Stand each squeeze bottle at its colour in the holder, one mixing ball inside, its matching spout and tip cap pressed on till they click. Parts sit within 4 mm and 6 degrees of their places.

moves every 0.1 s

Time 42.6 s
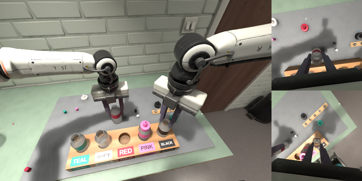C544 R531593300501600500576500435025e605513293 L479610320500600500598500517047e415526284

hold
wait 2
R501493502500498500500 L500494500
R502487506500496500500 L501486498e500490498
R503489514500492501500 L503477493e500483496
R506495522500487500500 L505472488
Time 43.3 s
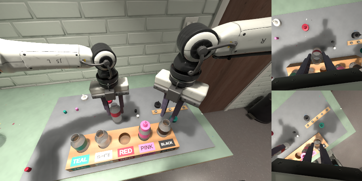C544 R533589305500600500582500443025e606512292 L480602318500600500599500517047e415522284

R507503527500484500500 L509475481
R507509529500483500500e500507503 L511482475
R507512526500485500500 L511490475
R505512522501486500500 L510496478
R506515524501485500500 L510499477
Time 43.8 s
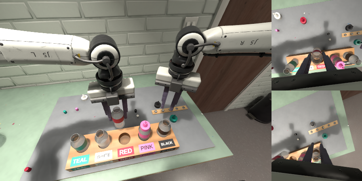C544 R536594319500600500595500470025e607517294 L485596306500600500598500517047e415516282

R507519527500484500500 L511500475
R507525528500483500500 L512502474
R506530528501483500500 L511504476
R505534522501487500500 L507505483
R504534514501492500500e495512506 L504505491
